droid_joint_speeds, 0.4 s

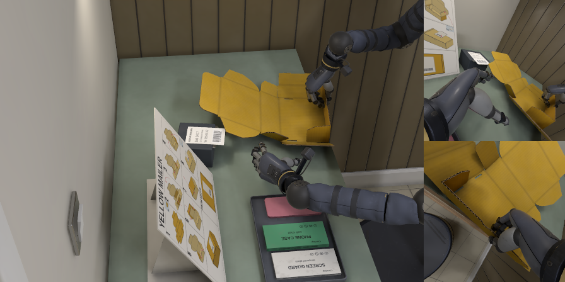R joints 18 30 -41 117 27 -94 29, 399 -133 840, -33 -14 -93, 88 31 -36, 0, tips 15 39 123, 21 53 124, 4 51 121, -12 52 122, -28 55 109. L joints 9 42 -20 83 122 -49 -21, 506 198 891, -12 -90 -42, -97 19 -13, 96, tips 15 12 123, 21 -106 124, 4 -107 125, -12 -107 122, -28 -105 102. Torso joints 754. Base. Camera 419 1451 2017, 17 -74 -65, -98 -21 -1

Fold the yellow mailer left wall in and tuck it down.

[0.00, 0.00, 0.00, 0.00, 0.00, 0.00, 0.00, 1.00, 0.000, 0.000, 0.000, 0.000, 0.000, 0.000, 0.000, 0.000, 0.000, 0.000, 0.000, 0.000, 0.000, 0.000, 0.000, 0.44, -0.54, 0.03, -1.02, 0.12, -0.33, -0.46, 0.00, 0.000, 0.000, 0.000, 0.000, 0.000, 0.000, 0.000, 0.000, 0.000, 0.000, 0.000, 0.000, 0.000, 0.000, 0.000, 0.000, 0.000, 0.000, 0.000]
